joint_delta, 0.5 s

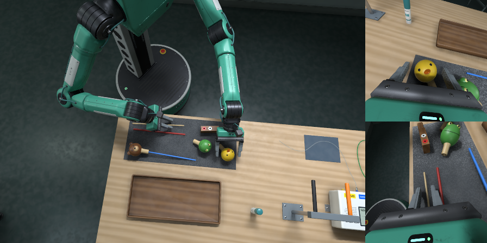R joints -11 42 6 128 -123 70 -15, 479 -319 27, 54 41 -74, 61 -79 1, 26. L joints 62 -15 -58 41 -132 41 -5, 776 -260 42, 48 -59 -64, -77 -63 0, 88. Torso joints 598. Camera 745 -538 1125, -20 23 -95, 77 64 0

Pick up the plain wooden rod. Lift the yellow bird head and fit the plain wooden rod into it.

R505492483488486490495500 L505477503446516474469500
